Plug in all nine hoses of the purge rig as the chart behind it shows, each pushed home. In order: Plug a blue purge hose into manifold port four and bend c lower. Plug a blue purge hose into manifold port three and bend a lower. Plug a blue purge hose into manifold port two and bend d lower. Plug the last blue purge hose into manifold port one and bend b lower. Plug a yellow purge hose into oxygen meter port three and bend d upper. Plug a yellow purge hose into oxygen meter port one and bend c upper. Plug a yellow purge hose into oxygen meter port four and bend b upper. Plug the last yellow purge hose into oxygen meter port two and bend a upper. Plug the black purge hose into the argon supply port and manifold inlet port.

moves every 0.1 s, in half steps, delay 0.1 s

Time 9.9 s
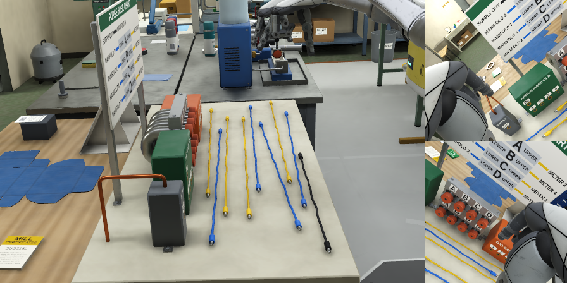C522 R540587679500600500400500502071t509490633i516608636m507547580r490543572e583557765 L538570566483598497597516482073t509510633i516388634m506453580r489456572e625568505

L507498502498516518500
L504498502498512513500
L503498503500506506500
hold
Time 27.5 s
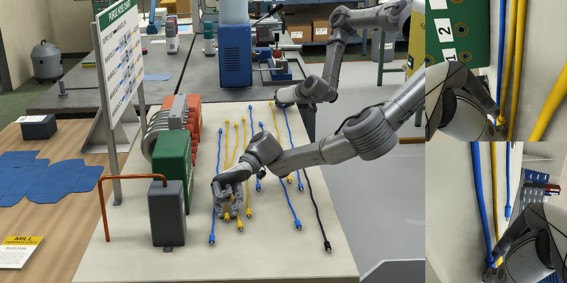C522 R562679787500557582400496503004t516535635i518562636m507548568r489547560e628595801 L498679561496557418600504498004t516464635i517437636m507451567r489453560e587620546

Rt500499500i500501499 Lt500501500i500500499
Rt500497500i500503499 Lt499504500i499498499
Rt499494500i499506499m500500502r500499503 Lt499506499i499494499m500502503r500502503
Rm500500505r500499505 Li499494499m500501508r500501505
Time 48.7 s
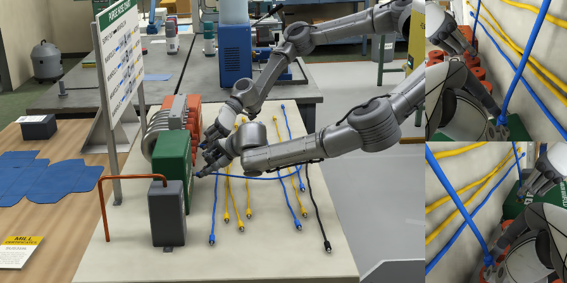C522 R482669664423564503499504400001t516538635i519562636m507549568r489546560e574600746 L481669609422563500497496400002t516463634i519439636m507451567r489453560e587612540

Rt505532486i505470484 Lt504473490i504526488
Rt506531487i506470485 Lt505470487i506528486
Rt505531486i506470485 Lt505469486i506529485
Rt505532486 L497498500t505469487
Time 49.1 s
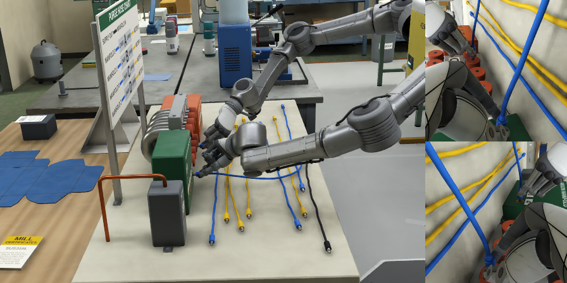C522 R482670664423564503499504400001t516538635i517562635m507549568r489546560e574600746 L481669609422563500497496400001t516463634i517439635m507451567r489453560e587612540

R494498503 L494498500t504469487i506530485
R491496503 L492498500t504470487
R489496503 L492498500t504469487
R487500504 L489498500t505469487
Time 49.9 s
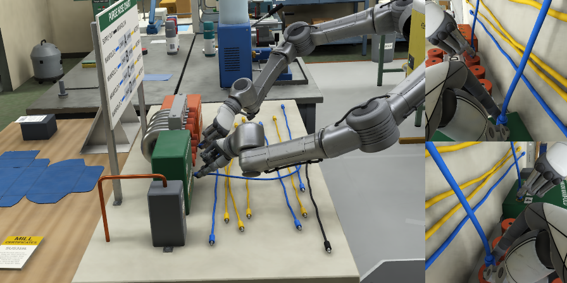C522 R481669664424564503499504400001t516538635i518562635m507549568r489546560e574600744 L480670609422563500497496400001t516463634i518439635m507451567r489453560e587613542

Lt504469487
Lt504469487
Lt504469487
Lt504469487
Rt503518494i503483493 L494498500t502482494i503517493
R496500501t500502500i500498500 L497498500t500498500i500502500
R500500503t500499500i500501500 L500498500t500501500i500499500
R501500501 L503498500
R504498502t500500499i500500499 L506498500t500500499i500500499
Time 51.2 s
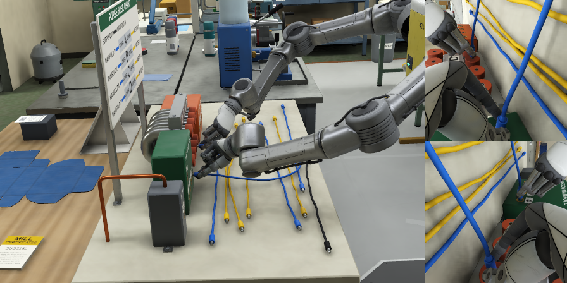C522 R482670664423564503499504400006t516535634i517565636m507549568r489546560e574600746 L481670609422563500497496400006t516466634i517436636m507451567r489453560e587612540

R533500500500502500500t500499500m500500506r500500507 L530500499m500501508r500501506
R524500499t501506500i500496500m500500509r500499508 L523500501t501495500i500505500m499500509r500502507
Rt501507500i500495500
R500500503t501506500i500494500 L501498501t501495500i501506500r500501504
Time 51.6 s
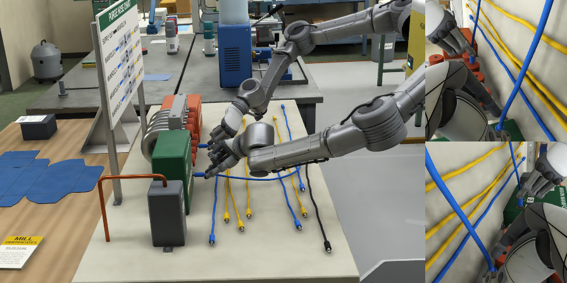C522 R488670664423564504498504400010t516532635i517569636m507548575r489545568e575600749 L486670608422563499498496400010t515468634i517431636m507453576r489456568e590610536

Rt501506500i501494500m500500502 Lt501496500i501506500
Rt501505500i501494500 Lt501496500i501505500
Rt501505500i501494500 L501496501i500506500
R500496500t501506500i500494500 L500496500t500496500i500506499
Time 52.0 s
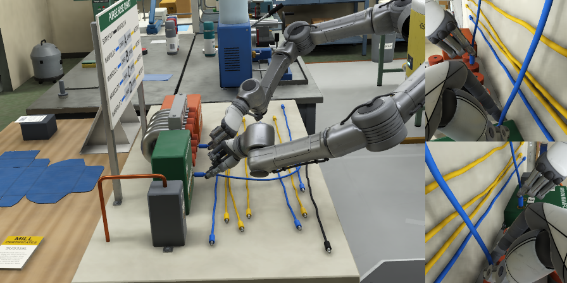C522 R487670664423564504498504400000t517540635i517561636m507547580r489544572e575600749 L486670608422563499498496400000t516462634i518439636m506453580r489457571e590610536

Rt501507499i500493499 Lt501496500i501506499
R494498500t501503499i501493498 L494498500t501495500i501506499
R487500504t502512496i502490497r500500499 L489498500t501494500i500502500
R481500507t502515496i502489497m500500498r500500498 L482498498t501492498i501508498
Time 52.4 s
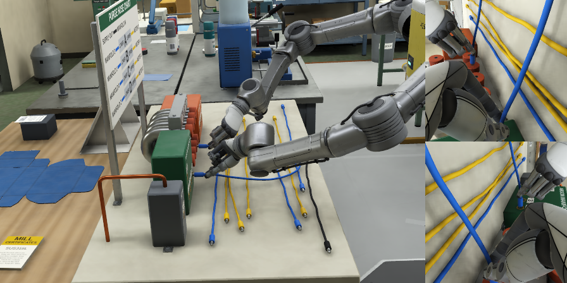C522 R487670664424564504498504400000t517539636i518558636m507547580r489544572e575600748 L486670608422563499498496400000t517461635i518442636m506453580r489457571e589610537

R474498508t502516496i502488496m500500497r500500497 L475500496t501489497i501511497m500500499r500500498
R469500510t502516495i502487495m500500497r500500497 L470500495t501489496i502512496m500500498
R464500512t502517494i502486495m500500497 L465500495t501488496i502513496m500500497r500500497
R461502512t502519494i502485495r500501498 L462500495t502486496i502513496m500500497
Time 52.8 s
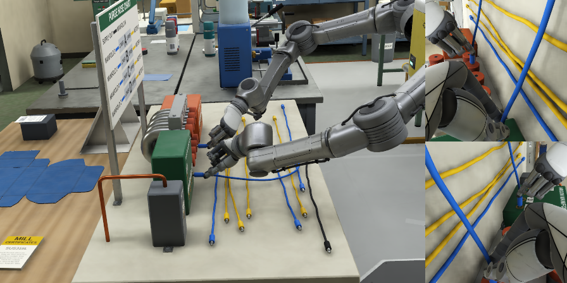C522 R486670664424565503499504400000t517540636i518557636m507547577r489544568e575601747 L485670608423564500497496400000t516462635i518443636m506452579r489457570e588612539

R463502507t503522494i503484494m500500498 L463500496t502484495i502514495r500499498
R467502506t503523493i503482493 L468502498t502484495i503516494m500500498r500499498
R469502505t503523492i502480492m500500498r500500499 L466500499t502482495i503517494
R473504501t503523492i498478491 L466500502t502480494i503518493m500500498
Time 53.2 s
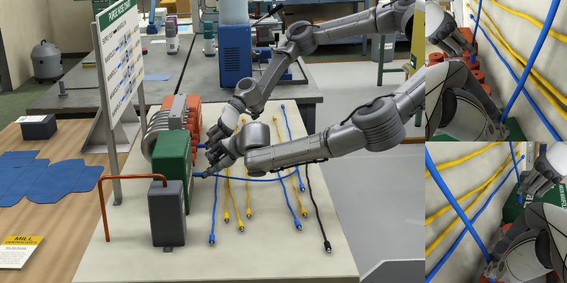C522 R484669664424565504499504400000t517541636i524558637m507547575r489545567e574601745 L484670608423564500497496400000t516462635i518444636m506452576r489456567e588612540

R473504498t503524491r500500499 L467502503t502479493i502519492r500500499
R473504498t503525491i503475490m500500499r500500499 Lt503478493i503520492
R472502502t503527490i504474489r500500499 L475502496t502483495i501517494
R472502505t504528489i505474489m500500499r500500499 Lt502488497i501512496
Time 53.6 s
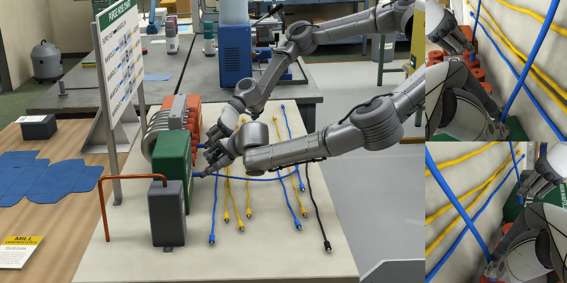C522 R484669664424565504498504400000t517541636i517559636m507547573r489545566e574600745 L483670609423563499498496400000t517461635i517443636m506452574r489456566e587612541

Rt504529488i505473488
Rt504530488i505471487m500500499r500501499 Lt501486496i502513496m500500501r500500501
Rt504531487i505470486 Lt501488497i501512496
Rt504532487i506469486m500500499r500500499
R474504502t504533486i506468485r500500499 L477502497
R482504501t504534485i506467484m500500499 L483502497
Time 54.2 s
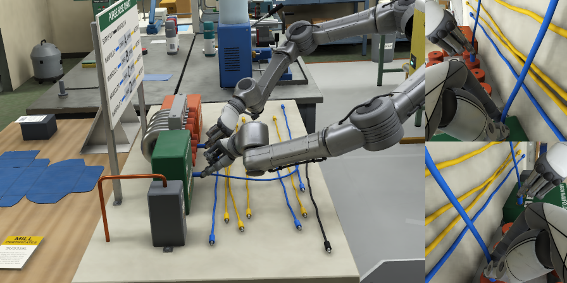C522 R484669664424565504498504400000t517541636i518559637m507547572r489545564e574600745 L483670609423563499497496400000t517461635i518442636m506452575r489456567e587612541

R489502503t504535484i506466483 L489502497t501488497i502512496m500500501r500500501
R493502501t505536484i507465483m500501499r500500499 L494502497t501487496i502513496
R497502500t504534485i506468484 L497502497t501488496i502512496
R499502501t502519492i503482492m500500503r500499503 Lt501495498i501505498m500500502r500501502
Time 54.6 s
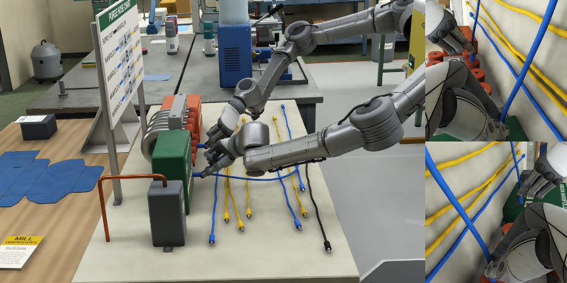C522 R485669664424564504498504400000t517541636i518558636m507548571r489545563e574600746 L483670609422563499498496400000t517461635i518442636m506452576r489456568e588611539

R500502500t500501497i500500498m500500506r500499506 L499500499t500501498i500495499m500500504r500501503
R501502499t499493499i499507499m500500507r500499506 L500500497t500504499i499491499r500501503
R504500499t499492499i498508499m500500506r500499506 L503498497i499490498
R508494500t499493499i498508499m500500502 L508494500t499504500i498491499
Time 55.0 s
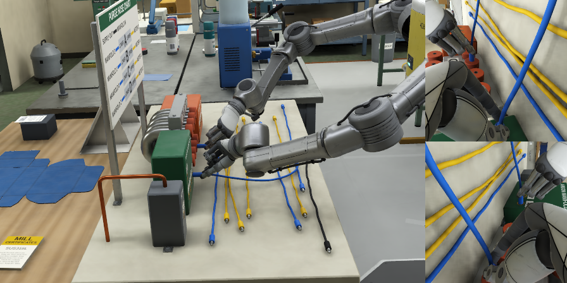C522 R484670664424564504498504400004t516536634i517564635m507548578r489544569e575600747 L483670608422563499498496400004t516464634i517436635m506452580r489457571e588611538

R513484499t499496500i499503500m500500502 L514484503t500502500i499496500
R518474499t500500501m500499501 L517472503i500500501
R520466501t500502501 L518466502
R516466502 L517464500
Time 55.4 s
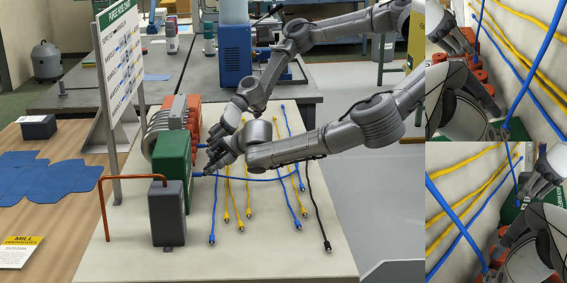C522 R488665664423564504498504400008t516533635i516567635m507547580r489543572e575596750 L486665608422563499498496400008t516466634i517432635m506452580r489457571e589605535

R513472502 L514472503
L507484502t500499500
hold
hold
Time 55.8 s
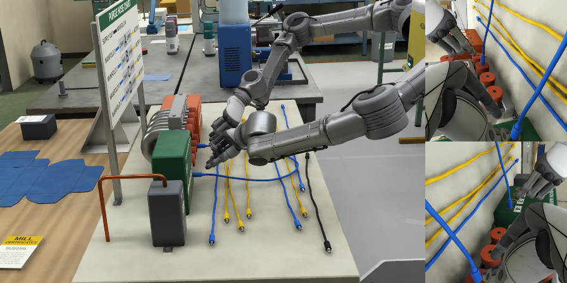C522 R489662664423564504498504400006t516534635i517567635m507547580r489543572e575592751 L487662608422563499498496400007t516466634i517433636m506452580r489457571e589602534

hold
R510490499500508500500 L510492505500494500500
R517486498499514501500 L517486506500486500500
R523484498499520501500e493488490 L522482506501480501500
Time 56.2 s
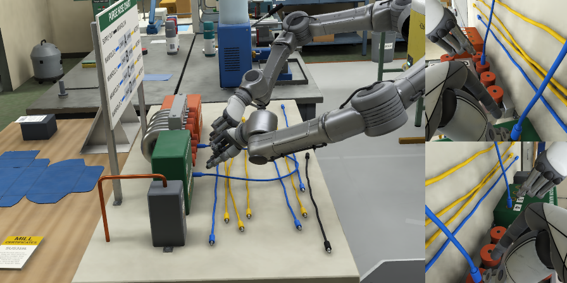C522 R490661663424564507494504400006t516534635i517567635m507547580r489543572e574591751 L488662608422563497501496400006t516465634i517433636m506452580r489457571e588599533

R526486498500526503500e491486484 L527484511501476501500
R527486497500532503500e489490480 L527484508501468501500e449364562
R526490498499536501500e489498474 L525488501500464500500e457392571
R524492499498538504500e488504470 L524494496500462500500e470438556
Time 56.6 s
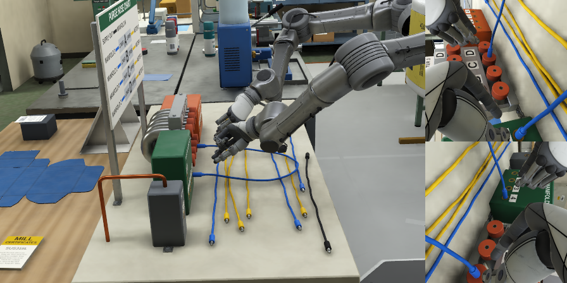C522 R495658664427563525470503405006t516534635i517567635m507547580r489543572e573588748 L494658609424562479525499403006t516465634i517433636m506452580r489457571e578568543

R525494501498538504500 L525496501500462503500e479480539
R532496519500538503500 L531500501499462501500e485506525
R540498545500538503500 L538502500499462501500e490522512
R547500571500536503500 L547504503499464501500e491532508
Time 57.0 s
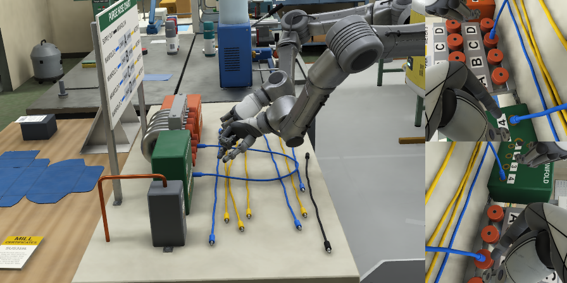C522 R502658669435562544444501417006t516534635i517567635m507547580r489543572e572590746 L500657607432561459552500414006t516465634i517433636m506452580r489457571e576566548

R551500586500534503500 L551504501499466501500e493536507
R552500593501530504500 L551504501499470501500e493532507
R551500595503528503500 L548502499499474501500e491522514
R550500593501526501500 L547502497499476501500e490516518
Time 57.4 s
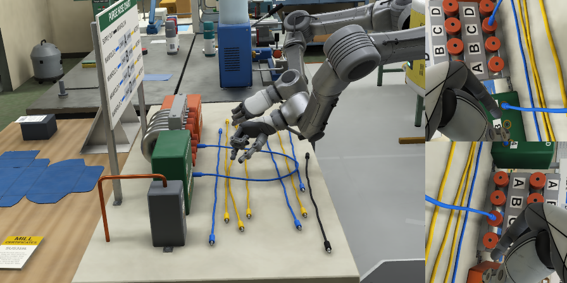C522 R512658687444561556429499430006t516534635i517567635m507547580r489543572e576591754 L509658606442561446568500427006t516465634i517433636m506452580r489457571e575571548

R550502596501524501500 L545502498499478501500e490516518
R548502598501522501500 L545502498499480501500e491518520
R548502598501520501500 L544502497499480501500e491518514
R550502596501520501500 L544502497499480501500e491520514
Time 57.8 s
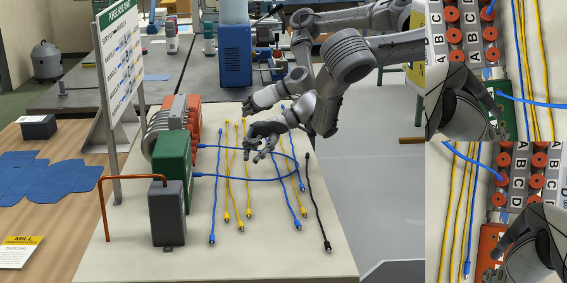C522 R524658711454560566417498444006t516534635i517567635m507547580r489543572e586591770 L520658605452560436580501441006t516465634i517433636m506452580r489457571e573574551

R550502596503520500500 L543502496499482501500e491518514
R547502596503520500500 L543504493499482501500e491520514
R547502596501520501500 L543502493500480503500e492524515
R547504596501520501500 L543504496499480501500e494526514
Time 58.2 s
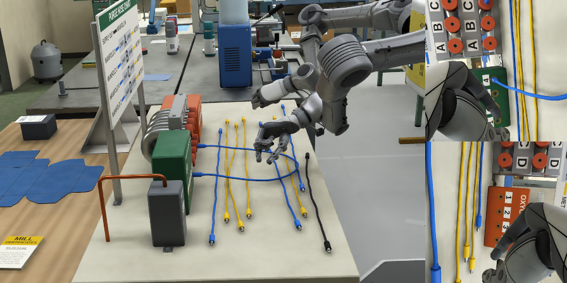C522 R534659729463559571411498455006t516534635i517567635m507547580r489543572e594590780 L529659603460559430587502451006t516465634i517433636m506452580r489457571e572577553

R548504595501520501500 L543504496499480501500e492524518
R547504593501520501500 L543506493499480501500e489514527
R547506593501522501500 L541506494499480501500e491516522
R547506596501522501500 L541506494499478501500e492522521
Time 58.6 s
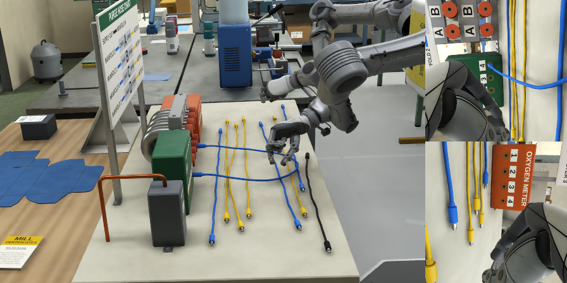C522 R544660751473559576405497469006t516534635i517567635m507547580r489543572e607587791 L538660602470558425593503465006t516465634i517433636m506452580r489457571e571581557

R547508593503522500500 L541510491500476500500
R545510592503524500500 L541510491499476501500e494524522
R544512590501526501500 L541514494499476501500e480486552
R539512582501524501500 L536514494499476501500e476464564
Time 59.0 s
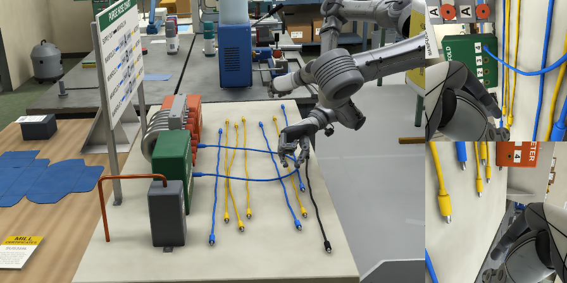C522 R555662772487558580401496487006t516534635i517567635m507547580r489543572e620583799 L548663600483558420598503481006t516465634i517433636m506452580r489457571e570587561

R535512569501520501500 L528512495499478501500e481472559
R525510550501516501500 L521510496500482500500e489486541
R519508532503512500500 L514508495500488500500e492488529
R510502513 L509506495500494500500
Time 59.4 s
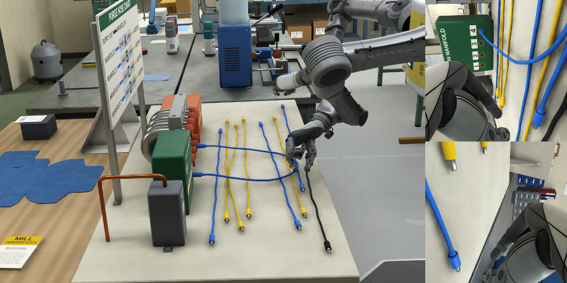C522 R562666787498558582400495501006t516534635i517567635m507547580r489543572e627581802 L554665600494557418600504496006t516465634i517433636m506452580r489457571e566581572

R504498502500502500500 L503500497
hold
hold
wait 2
R500496497 L502500496
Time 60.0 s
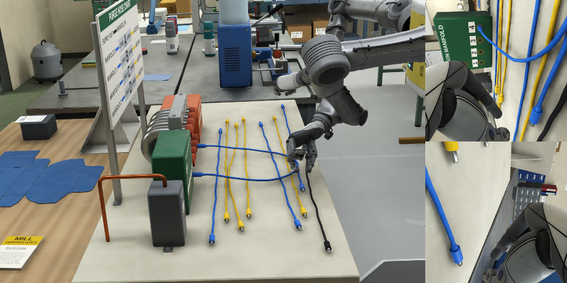C522 R562666788499558582400495502006t516534635i517567635m507547580r489543572e628582802 L554666600495557418600504497006t516465634i517433636m506452580r489457571e565580574

R500496494 L502502493
hold
hold
hold
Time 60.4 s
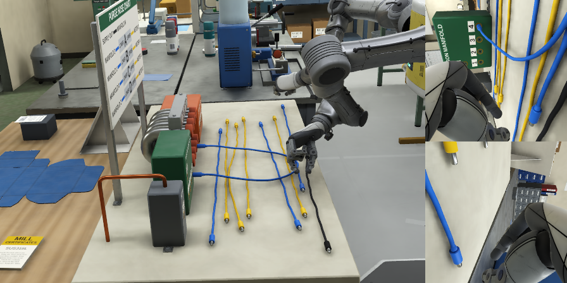C522 R562666787499557582400495502006t516534635i517567635m507547580r489543572e628582802 L554666599495557418600504497006t516465634i517433636m506452580r489457571e565581574

R501502499t500498500i500501500 L503502489t500498500i500503500e500496503
R502506496 L503508477t501496500i500505500e500490500
R502506496 L502516465500498500500i500505500e499486501
R502506496 L501522458t501496500i501505500e502492493
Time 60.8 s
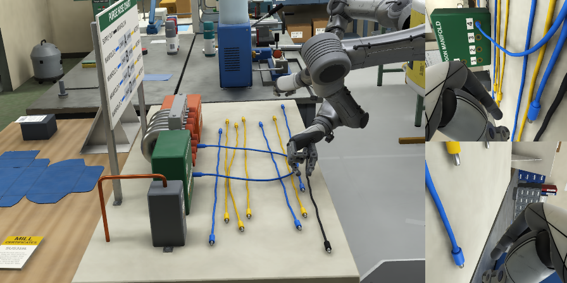C522 R562667787499557582400495502008t516533635i517568635m507547580r489543572e627582802 L554668596495557418600504498002t516463634i517436636m506452580r489457571e565579573

R500508497 L502528465t501496500i501505500
R502512496 L502536476i501505500
R502516496 L502538487t500496500i500506499
R499514496 L502530496t501496500
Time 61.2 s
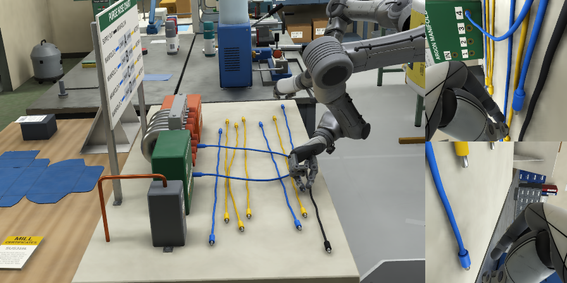C522 R562670787499557582400495502009t516533635i517568635m507547580r489543572e626584801 L554675589496557418600504498000t517458634i518442636m506452580r489457571e566581571

R500514497 L503520500i500502500
R503514497 L501512499t500498500
R503514497 L501506499t500501500i500499500
R502516496 L503502500t499506500i499494500
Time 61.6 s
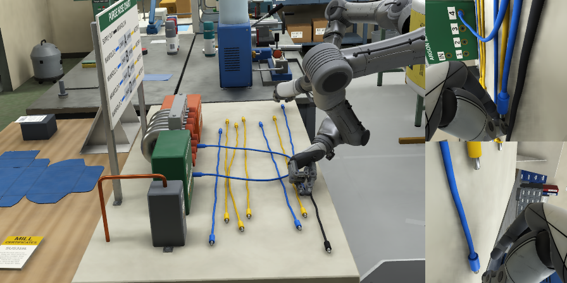C522 R562673786499557582400495502009t516533635i517568635m507547580r489543572e625587801 L554679589496557418600504498000t517457635i518443636m506452580r489457571e566586572

R500514497 L504502502t499509500i499490500
R501512499e490506495 L504502504t499509500i499489500
R501508499e490504495 L504500510t498509500
R501506499e489504494 L504500516t499507500
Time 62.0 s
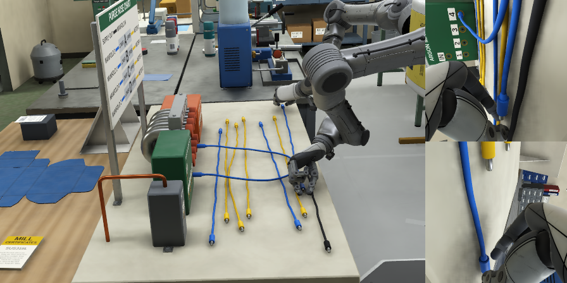C522 R562677786499557582400495502009t516533635i517568635m507547580r489543572e623589800 L554679590496557418600504498003t516463634i517435636m506452580r489457571e566586573

R503506497e492508494 L504500524t499505500
R501506499 L503500527
R501506499 L502500526i499499499
L502500526e496506525
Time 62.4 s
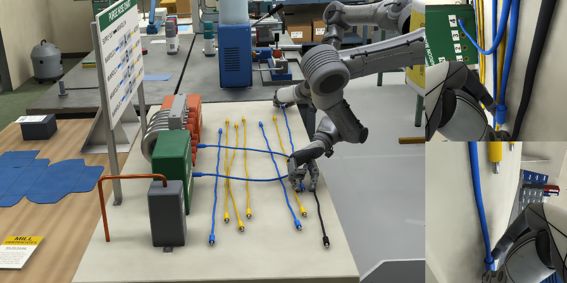C522 R562679786499557582400495502009t516532635i517568635m507547580r489543572e622590799 L555679596496557418600504498011t515470634i517433636m506452580r489457571e565588577

R503502497 L502502520t500498500e497504523
Rt501504499i500499500 L501502516i500500501
R503504500t501507500i500496500 Lt501494500i500502501m500501500
R501504501500500500500t501506500i500496500 Li500503501
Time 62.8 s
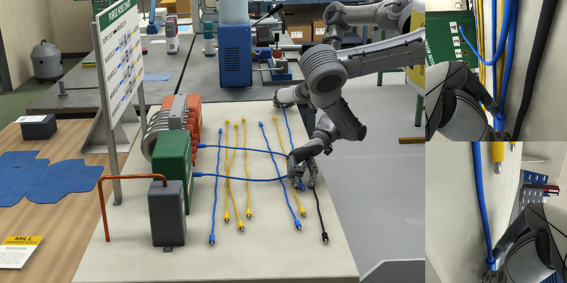C522 R562679786499557582400495502008t516533635i517567635m507547580r489543572e622590799 L555679600496557418600504498011t515470634i517433635m506452580r489457571e564588580

Rt501506500i500495500 L500502497t501493500i501506500
Rt502508499i501495500 Lt501492500i501507500
Rt502509499i501495500 Lt502492499i501507499
Rt501506498i500498499 Lt502490499i501507500
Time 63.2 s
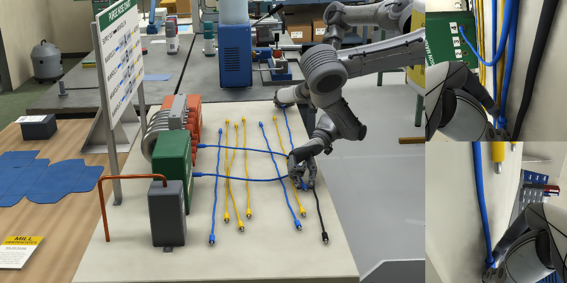C522 R562679786500557582400496502003t516535636i517562636m507547580r489543572e622591799 L555679600496557418600504498005t515468636i517440636m507453580r489457571e564588581

Rt502517494i502488495m500500498r500500498 Lt502489497i501507498
R500502503t503528489i504477490m500500496r500500497 Lt503477493i503517493m500500498r500499498
R501496501t505536484i506472486r500500497 L500496497t504466486i505527486m500500496r500500497
R500488500t504535485m500500497r500500497 L500488497t505462484i506530484r500500497
